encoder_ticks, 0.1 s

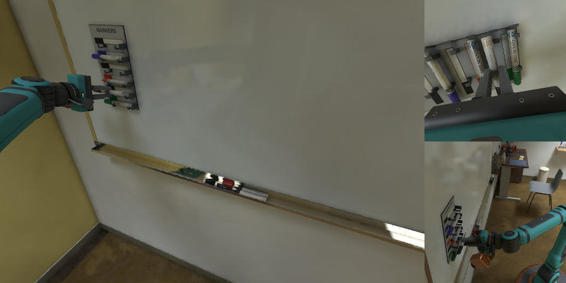R joints -62 -10 103 -75 46 -10, 496 498 1196, 93 29 -23, -21 -8 -97, 15. Camera 221 -278 1432, 63 59 -52, 69 -73 1
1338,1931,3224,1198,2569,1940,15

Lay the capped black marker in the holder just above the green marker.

1340,1928,3227,1199,2567,1940,0
